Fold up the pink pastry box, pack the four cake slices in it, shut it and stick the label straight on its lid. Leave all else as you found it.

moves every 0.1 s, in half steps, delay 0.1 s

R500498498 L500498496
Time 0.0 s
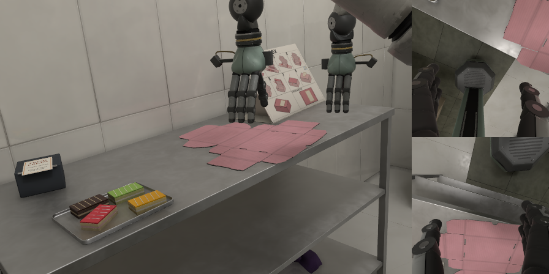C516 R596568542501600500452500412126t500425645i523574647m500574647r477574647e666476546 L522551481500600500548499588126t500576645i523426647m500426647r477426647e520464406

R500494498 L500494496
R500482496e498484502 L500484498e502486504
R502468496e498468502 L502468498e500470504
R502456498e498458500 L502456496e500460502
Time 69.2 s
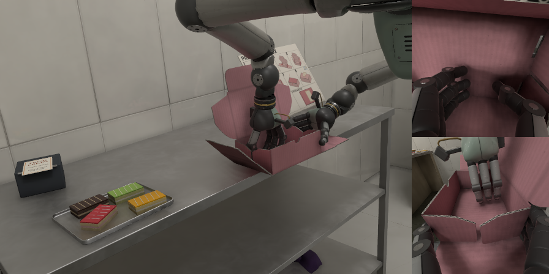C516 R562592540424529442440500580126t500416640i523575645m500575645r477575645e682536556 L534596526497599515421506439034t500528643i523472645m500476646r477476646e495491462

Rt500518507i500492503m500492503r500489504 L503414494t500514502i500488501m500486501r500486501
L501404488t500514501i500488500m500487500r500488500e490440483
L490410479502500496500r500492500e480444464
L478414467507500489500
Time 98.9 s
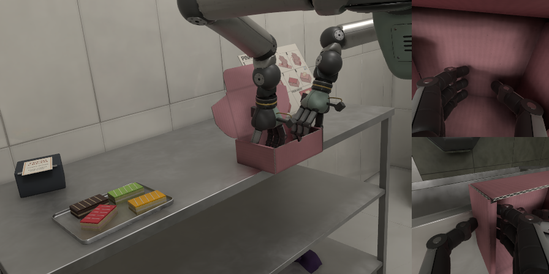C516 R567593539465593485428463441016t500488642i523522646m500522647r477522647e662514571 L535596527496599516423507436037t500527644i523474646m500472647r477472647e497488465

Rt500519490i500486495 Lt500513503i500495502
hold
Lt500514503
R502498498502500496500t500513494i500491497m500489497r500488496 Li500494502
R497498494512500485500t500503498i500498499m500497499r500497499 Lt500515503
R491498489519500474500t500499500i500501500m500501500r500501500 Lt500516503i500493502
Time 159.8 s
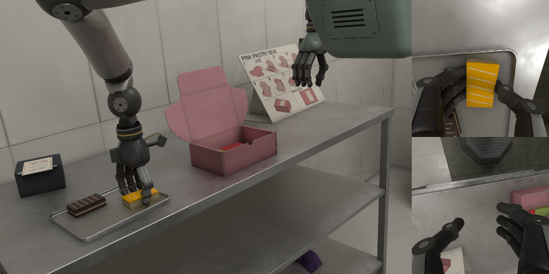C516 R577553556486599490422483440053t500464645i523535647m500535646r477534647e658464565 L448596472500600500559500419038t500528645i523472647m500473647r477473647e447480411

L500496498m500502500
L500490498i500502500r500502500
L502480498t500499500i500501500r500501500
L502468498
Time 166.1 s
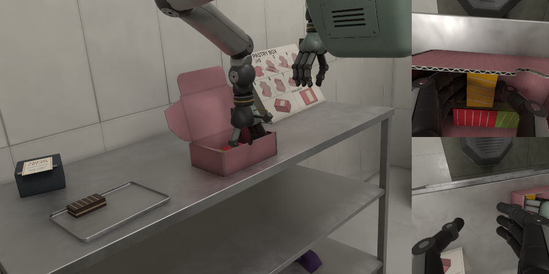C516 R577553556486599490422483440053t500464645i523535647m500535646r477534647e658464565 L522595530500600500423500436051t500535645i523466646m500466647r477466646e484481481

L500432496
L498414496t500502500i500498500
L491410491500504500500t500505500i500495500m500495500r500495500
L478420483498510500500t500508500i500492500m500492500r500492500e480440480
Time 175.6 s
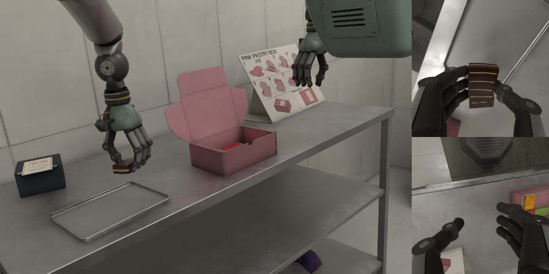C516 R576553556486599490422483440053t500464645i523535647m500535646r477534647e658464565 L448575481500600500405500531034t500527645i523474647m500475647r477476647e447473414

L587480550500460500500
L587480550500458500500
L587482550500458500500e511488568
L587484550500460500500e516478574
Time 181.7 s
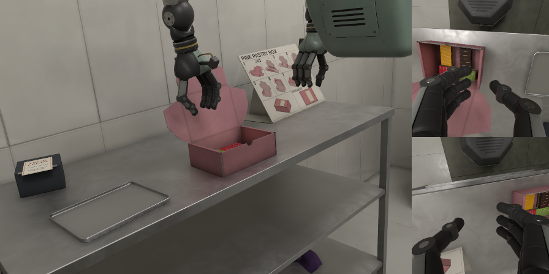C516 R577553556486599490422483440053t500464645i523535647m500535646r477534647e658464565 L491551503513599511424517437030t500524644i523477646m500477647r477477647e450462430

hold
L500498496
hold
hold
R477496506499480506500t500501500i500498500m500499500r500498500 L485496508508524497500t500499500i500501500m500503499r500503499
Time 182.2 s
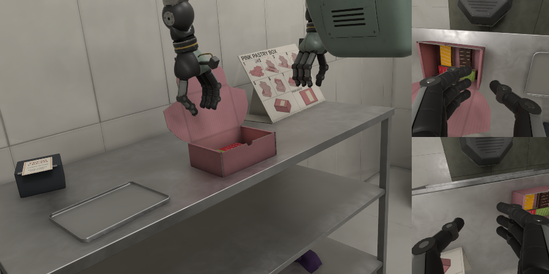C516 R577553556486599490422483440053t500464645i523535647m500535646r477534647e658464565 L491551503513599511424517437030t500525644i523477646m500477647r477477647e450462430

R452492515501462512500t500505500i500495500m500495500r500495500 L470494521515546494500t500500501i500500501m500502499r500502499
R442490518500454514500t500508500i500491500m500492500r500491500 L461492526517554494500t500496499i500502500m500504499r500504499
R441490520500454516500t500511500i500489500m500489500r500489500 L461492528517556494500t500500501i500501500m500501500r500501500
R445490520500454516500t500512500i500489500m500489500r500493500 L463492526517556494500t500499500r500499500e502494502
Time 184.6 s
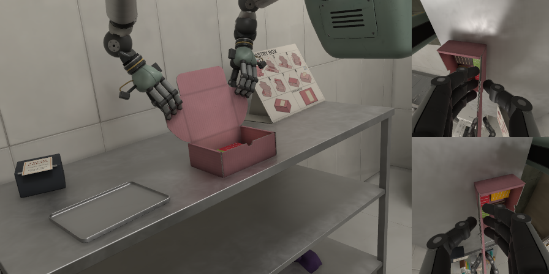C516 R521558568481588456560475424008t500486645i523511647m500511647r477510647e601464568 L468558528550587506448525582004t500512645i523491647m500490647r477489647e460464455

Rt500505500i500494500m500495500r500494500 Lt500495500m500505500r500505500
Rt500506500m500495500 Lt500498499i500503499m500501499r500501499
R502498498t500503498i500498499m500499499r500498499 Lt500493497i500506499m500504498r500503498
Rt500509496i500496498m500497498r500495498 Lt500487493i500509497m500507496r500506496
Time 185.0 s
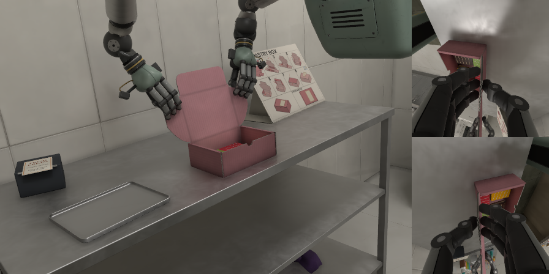C516 R521558568481588456560475424000t500489646i523507648m500507647r477506648e601464568 L468558527550587506448525582000t500510645i523492647m500492647r477492647e460464455

Rt500515492i500493496m500494496r500492496 Lt500485492m500508496r500507496
Rt500516492i500492496m500492497r500491496 Li500509496m500508496r500507497
Rt500516492i500491496r500490495 Lm500508497
hold
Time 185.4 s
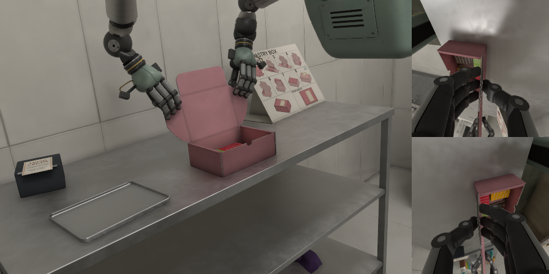C516 R521558568481588456560475424000t500490645i523506647m500506646r477506647e601465568 L468558527550587506448525582000t500509644i523493646m500493646r477493646e460464455

R502496496
Rr500491496
hold
hold
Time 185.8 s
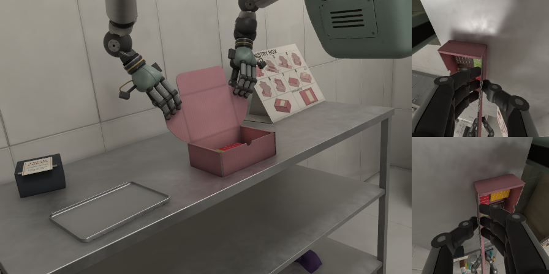C516 R521558568481588456560475424000t500490645i523506647m500506646r477505647e601464568 L468558527550587506448525582000t500509644i523493646m500493646r477493646e460464455

R505496491502522496500 L509498491495476506500
R508494485507546491500 L516496486491452509500e464506440
R510492479509554489500 L520494482491444511500e465508434
R509492477507554491500 L520494482493444511500e474506441
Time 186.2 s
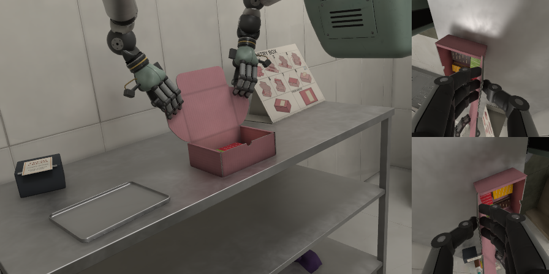C516 R522557565475592468532477408000t500490645i523505646m500506646r477506647e610466570 L470557525540590516422524558000t500509644i523494646m500493646r477493646e455464444

R504494478507554491500e528502505 L521494488493444511500e483508456
R502494480507552489500 L521496492491444511500
R498494480507552489500 L521496494491444511500
R498496478507554489500 L523496494491444511500
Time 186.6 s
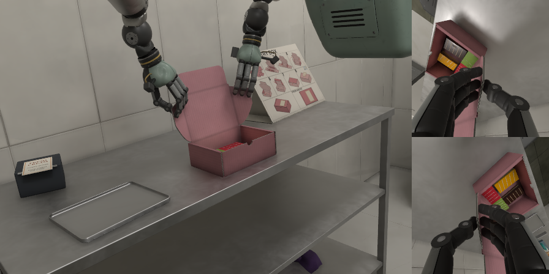C516 R523556562473595485491482402000t500490645i523505646m500506646r477506647e615466571 L473556524524594524404519519000t500509644i523495646m500494646r477492646e451466435

R496496477507554489500 L525496497491444511500i500506498r500508497
R494496477509552489500 L524496499491444511500
R492496479509552489500 L522496500491444511500
R490496481507554489500e445490488 L522498504489444513500e519492550
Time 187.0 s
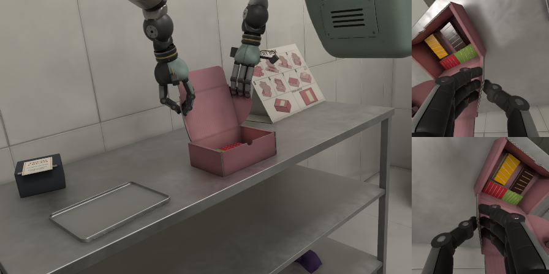C516 R522556558476597500457489410000t500490645i523505646m500506646r477506647e609465570 L477555524508597524403513481000t500509644i523495646m500494646r477492646e452466437

R490498481507554489500e438488483 L521498506489444513500e525488563
R488498483507552489500e430490480 L519498508490442513500e529488562
R486498482507554489500e423478471 L519498510491442511500e537478569
R486500484509554489500e416464462 L517500512491442511500e550460576
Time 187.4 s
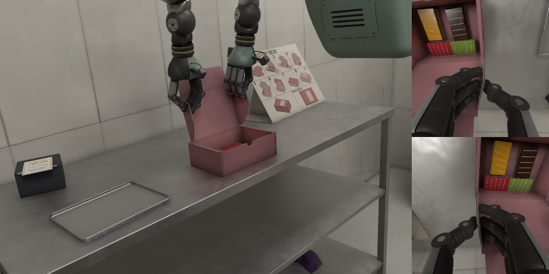C516 R519556555487598513424498435000t500490645i523505646m500506646r477506647e596462566 L481555526491598516419502442000t500509644i523495646m500494646r477492646e458462450

R483500486510552487500e415460454 L515500512490444513500e561452581
R485500486507550489500i500493497r500489495e419466451 L513500511491450511500e560464573
R491500493505532492500e449480466 L507500507495470508500e538484542
L502498502500488502500
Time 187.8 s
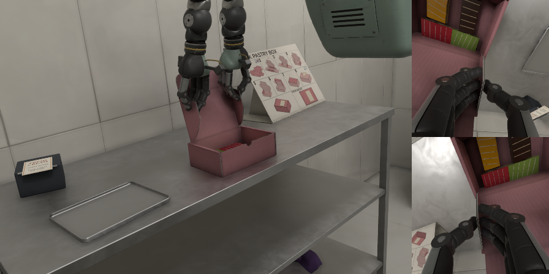C516 R516556553500598521407508463000t500490645i523505646m500506646r477506647e581455557 L483555528480598505443493418000t500509644i523495646m500494646r477492646e469454463

L500498498
R502498498 L500498498500500500500
hold
hold
hold
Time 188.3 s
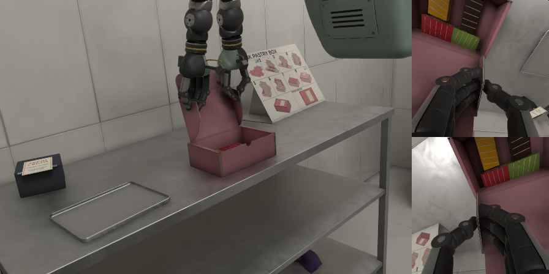C516 R516556553500598521407508463000t500490645i523505646m500506646r477506647e580454557 L483555528480598505443493418000t500509644i523495646m500493646r477492646e469454463

hold
L502498498
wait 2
L500496498500506498500t500493497i500503499m500504499r500505499
L496494498500514496500t500499500i500501500m500501500r500501500
L494494495502518496500t500501500i500499500m500499500r500499500
L494490495502518496500t500499500i500501500m500500499r500501500
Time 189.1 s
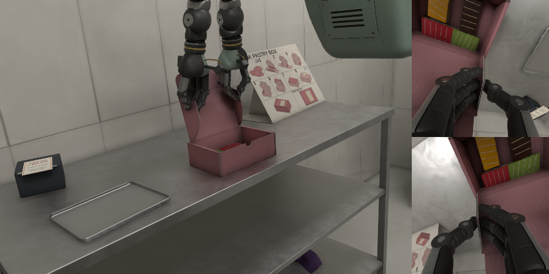C516 R516556554500598521407508463000t500490645i523505646m500506646r477506647e581454557 L483555528483598507437494422000t500511645i523495647m500493647r477491647e467454461

L497472492502520496500t500499499i500500499r500500499
L499456488503522494500t500498499r500502499
L498450482503520492500t500501499i500496500m500497500r500498499
L494454477504514486500t500506499i500491501m500492501r500494500
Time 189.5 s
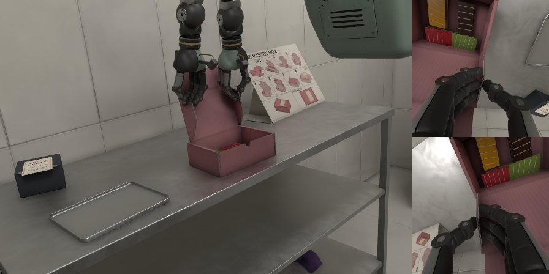C516 R516556553500598521407508463000t500490645i523505646m500506646r477506647e581454557 L482548526488599511426498433001t500511645i523495646m500493646r477491647e463450453

L481470472500486466500t500510500i500487501m500489501r500490500
L466490464492456445500t500513500i500486500m500487500r500488500
L458502459489444434500t500513500i500486500m500487500r500488500e459546433
L457506457489442432500t500513500i500487500m500487500r500488500
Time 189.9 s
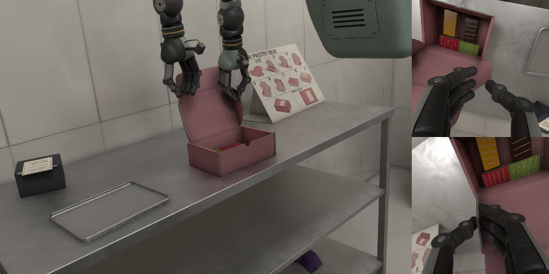C516 R516556553500598521407508463000t500490645i523505646m500506646r477506647e581454557 L477543520516598510441518421022t500521645i523482646m500481647r477481646e454455438

L458506459489442432500t500513500i500487500m500488500r500488500
L462510464489444434500t500510500i500490500m500490500r500491500
L464518476485444436500m500494500r500494500
L466524494481444435500
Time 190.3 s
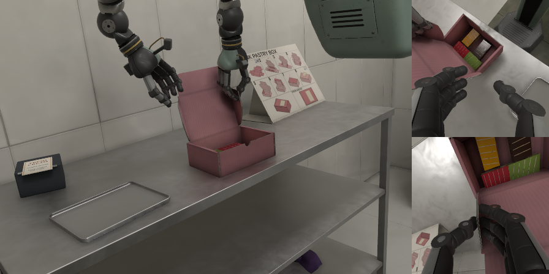C516 R516556553500598521407508463000t500490645i523505646m500506646r477506647e581454557 L468545512556580519493527404048t500534645i523468646m500468647r477468647e449469426

L470536517477446437500
L472548535475446437500
L475552545473446437500
L481548546474450441500
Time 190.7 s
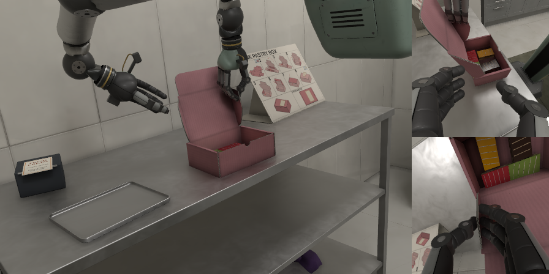C516 R516556553500598521407508463000t500490645i523505646m500506646r477506647e581454557 L461554517578551535540501409052t500536645i523466646m500466647r477466646e452486436

L503534545481460456500
L528520537487474472500
L545506527493488487500
L554496520t500499500i500501500m500502500r500502500
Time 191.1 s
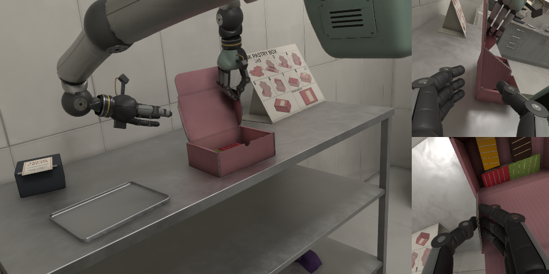C516 R516556553500598521407508463000t500490645i523505646m500506646r477506647e581454557 L462560526580533550558474423052t500536645i523466646m500466647r477466646e456499441

L553492516t500495500i500505500m500505500r500505500
L547492513t500494500i500506500m500507500r500506500
L543492515t500491500i500509500m500509500r500509500
L539494514t500495500i500505500m500505500r500505500
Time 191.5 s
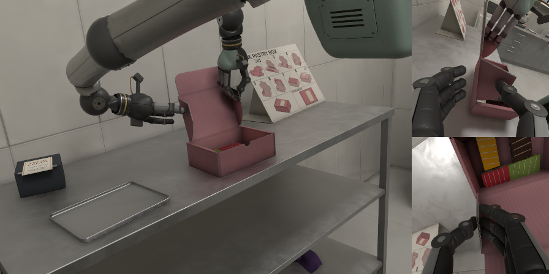C516 R516556553500598521407508463000t500490645i523505646m500506646r477506647e581454557 L472559530580533550559474423043t500532645i523471646m500471647r477471647e457505435

L534496516t500496500i500505500m500505500r500505500e504510496
L532496516t500496500i500505500m500505500r500505500
L528496515t500496500m500505500r500505500
L524498517t500501500i500505500m500505500r500505500
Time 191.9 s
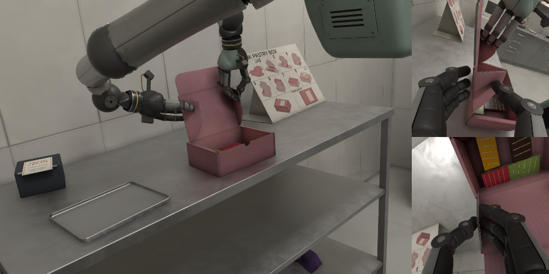C516 R516556553500598521407508463000t500490645i523505647m500506646r477505647e581454557 L478559533580533550559474423031t500527645i523477646m500478647r477477647e457508434

L524502519i500505500m500505500r500505500
L520502518m500505500r500505500
L513500511i500505500m500505500r500505500
Li500505500m500505500r500505500
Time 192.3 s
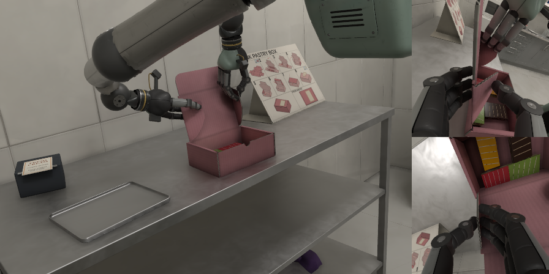C516 R516556553500598521407508463000t500490645i523505647m500506646r477505647e580454557 L482559537580533550558474423027t500528645i523482646m500483647r477483647e459509436

Li500505500m500506500r500505500
Li500505500m500501500r500500499
Lt500500501i500505500r500499500
Lt500494499i500502499m500504498r500503499
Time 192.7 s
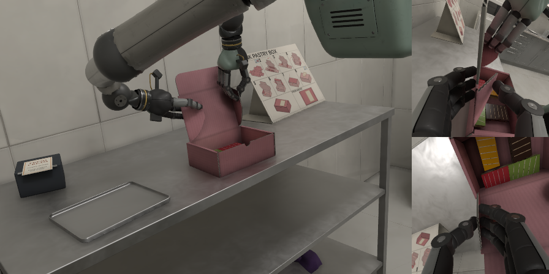C516 R516556553500598521407508463000t500490645i523505647m500506646r477505647e580454557 L482559537580533550559474423026t500529645i523487647m500486647r477485646e459509436

Lt500488497i500504498m500508497r500507498
Lt500483495i500507497m500510497r500510497
Li500507497m500508497
Lt500488496i500508497m500509497r500508497
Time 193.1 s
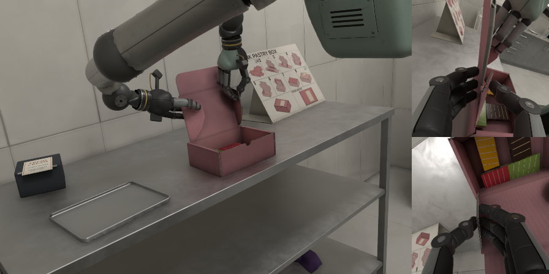C516 R516556553500598521407508463000t500490645i523505647m500506646r477506647e580454557 L482560537580533550559474423010t500519642i523491645m500491645r477491645e459509436

L506496499t500492498i500508498m500509498r500508498
Ri500493497m500494498r500488494 Lm500508498
Lr500506499
Lt500492498i500506498m500507498r500506499
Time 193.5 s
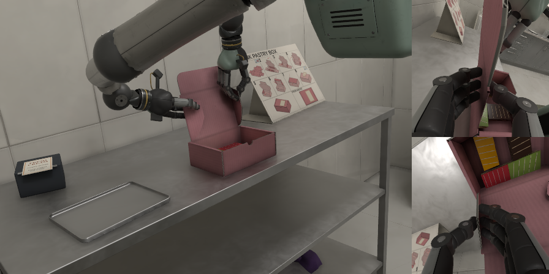C516 R516556553500598521407508463000t500490645i523505647m500506647r477505647e580454557 L482559537580533550559474423004t500517642i523495645m500495645r477495645e459510436

hold
Lt500491497i500506498r500506498
Rt500515493r500489495 Lt500490496m500507497r500507497
R504498500500496502500t500507497i500497499m500497499r500495498 Li500506498m500508497
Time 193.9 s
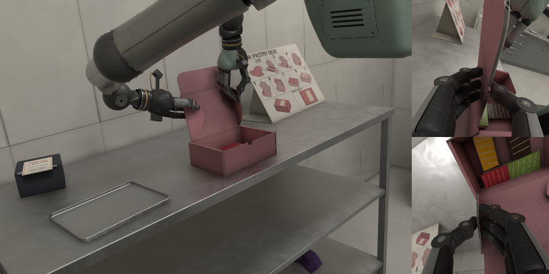C516 R516556553500598521408508463000t500490645i523505647m500506647r477505647e580454557 L482559537580533550559474423004t500517643i523495645m500495646r477495645e459510436

R504496500500486504500t500499500i500501500m500500501r500500501e508480499
R506494501500480504500m500501500r500501500
R506492501498480504500t500501500i500499500m500499500r500499500
R508482499497478506500i500500499m500500499r500500499
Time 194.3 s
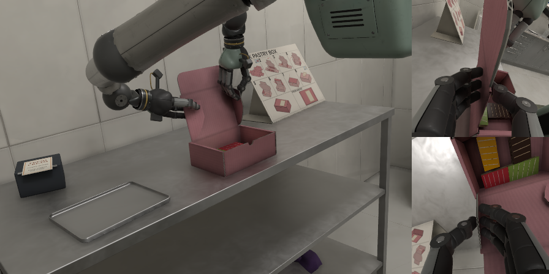C516 R517555554495598520413505452001t500487646i523506647m500506647r477506647e584451558 L482559537580533550559474423004t500517643i523496645m500496646r477495645e459510436

R510464497497478506500e531474508 L506498499
R516450498495478506500t500499499i500503500m500504500r500504500
R522448498491480505500t500495498i500509500m500509500r500509500
R531462510475500505500t500490498i500512500m500512500r500512500
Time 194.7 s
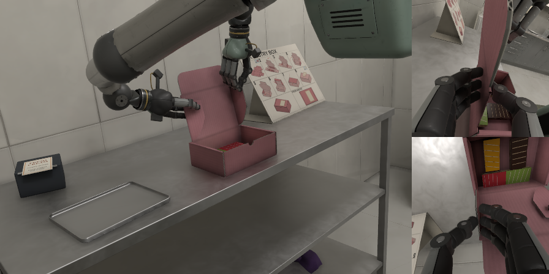C516 R519546553488598515422500438005t500487645i523509646m500509647r477509647e594445560 L483559537580533550559474423004t500517643i523496645m500496646r477495645e459510436

R540482525451532505500t500488500i500513500m500513500r500513500
R547498533437552505500t500487500i500513500m500513500r500513500
R552504538433556505500t500487500i500512500m500512500r500512500
R554506536431556504500t500487500i500512500m500512500r500512500
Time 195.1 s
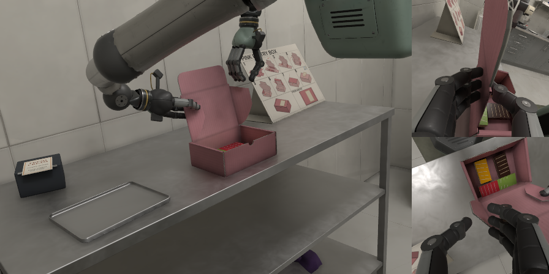C516 R530544560481594472406475478036t500472645i523525646m500525647r477525647e614454569 L483560538580533550559474423004t500517643i523496645m500496646r477495645e459510436

R551506532431556504500t500490500i500510500m500510500r500510500
R539514533431556502500t500494500r500507500e561568513
R524520535432556500500e539570508
R502532536432554494500t500499500
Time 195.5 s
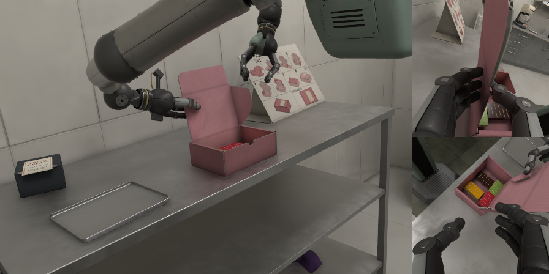C516 R536547566464574443407475527051t500465645i523533646m500533647r477533647e629469572 L483559537580533550559474423004t500517643i523496645m500496646r477495645e459510435

R480542538433552490500
R466550536433552488500
R462552536433552488500
R460542518443544490500
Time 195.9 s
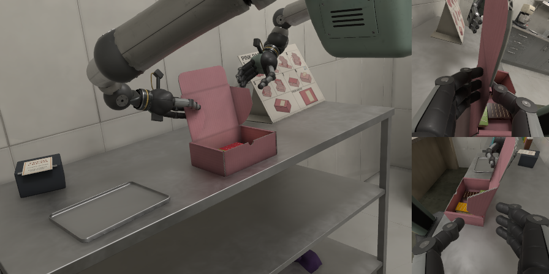C516 R529557575443544430425508566052t500464645i523534646m500534647r477534647e622489571 L483560538580533550559474423004t500517643i523496645m500496646r477495645e459510436

R459526491462530494500
R461512467480518498500
R465500454492508499500
R471494454t500504500i500496500m500496500r500496500
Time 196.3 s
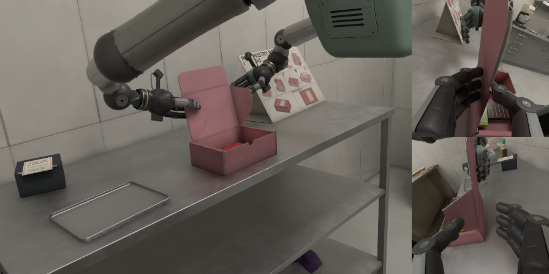C516 R520560570434533432437525573052t500464645i523534646m500534647r477534647e622501568 L483559537580533550559474423004t500517643i523496645m500496646r477495645e459510435

R475494457t500505500i500495500m500495500r500495500
R478496461t500508500i500492500m500492500r500492500
R478494465
R479496470i500495500m500495500r500495500
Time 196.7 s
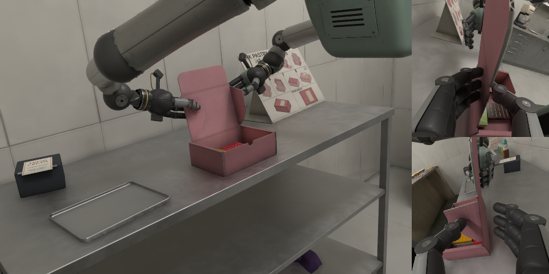C516 R515560562434533432437524573039t500470645i523527646m500527647r477527647e623505566 L483559537580533550559474423004t500517643i523496645m500496646r477495646e459510436

R479496473t500504500i500495500m500495500r500495500e490504499
R479498475t500499500i500495500m500495500r500495500
R480498480i500495500m500495500r500495500
R478500481i500495500m500495500r500495500
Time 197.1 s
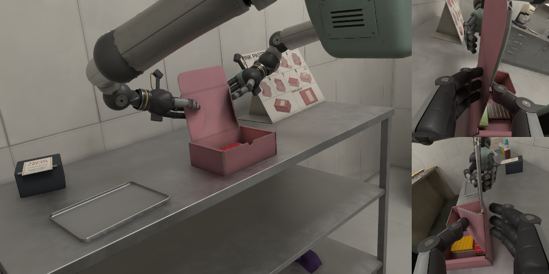C516 R511559557434533432436524573033t500472645i523522646m500522647r477522647e622506566 L483559537580533550559474423004t500517643i523496645m500496646r477495645e459510436

R478502483i500496500m500495500r500495500
R485502488i500496500m500495500r500495500
Ri500496500m500495500r500495500
R500498498t500499500i500496500m500495500r500495500
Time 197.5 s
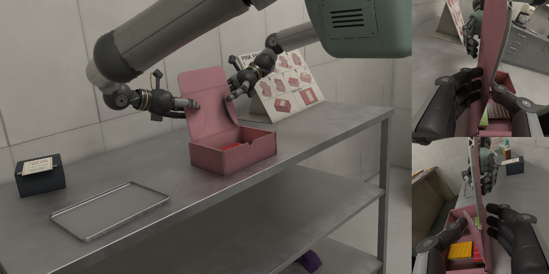C516 R507560555434533432437524573028t500470645i523517646m500516647r477516647e619507565 L483559537580533550559474423004t500517643i523496645m500496646r477495645e459510436

Ri500495500m500495500r500495500
Ri500495500m500495500r500495500
Ri500495500m500495500r500495500 Lt500489497r500508497
Ri500495500m500495500r500495500
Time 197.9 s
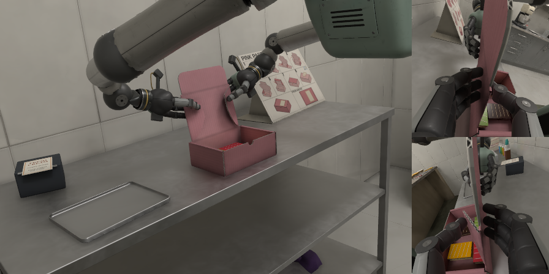C516 R507560555434533432437524573024t500469645i523512646m500511647r477511647e619507565 L483559537580533550559474423004t500517643i523496645m500496646r477495645e459510436

Ri500495500m500495500r500495500
Ri500495500m500500499r500500499
Rt500500501i500495500
Rt500505499i500499499m500497499r500497499
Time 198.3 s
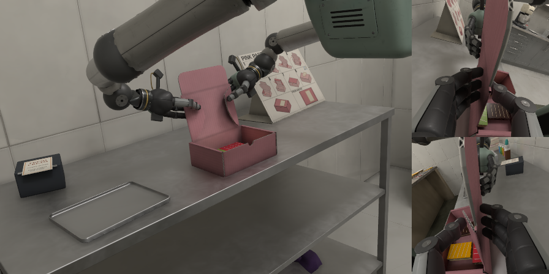C516 R507560555434533432437524574023t500468645i523507647m500509646r477509646e619507565 L483559537580533550559474423004t500517644i523496645m500496646r477495646e459510436

Rt500511497i500497497m500493498r500493498
Rt500517495i500494496m500491497r500490497
Ri500493497m500492497
Rt500512497i500493498m500492497r500492497
